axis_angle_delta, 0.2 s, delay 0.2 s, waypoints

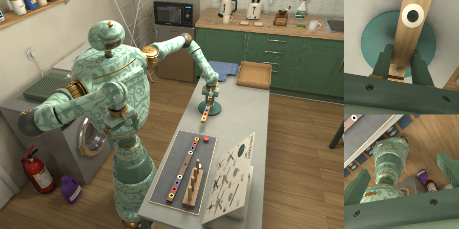R 370 -225 442, 0 0 -100, 0 -100 0, 110. L 234 562 84, 0 2 -100, -91 -42 0, 30. Base. Camera 994 -567 1127, -54 54 -65, 72 69 -3

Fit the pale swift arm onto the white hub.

right position: 0.0 0.0 0.0; rotation: -0.93 -0.30 -0.21 0.1
left position: 0.0 0.0 -1.1; rotation: 0.87 0.30 0.40 0.1; gripper: 0.0
base: 0.0 0.0 0.0
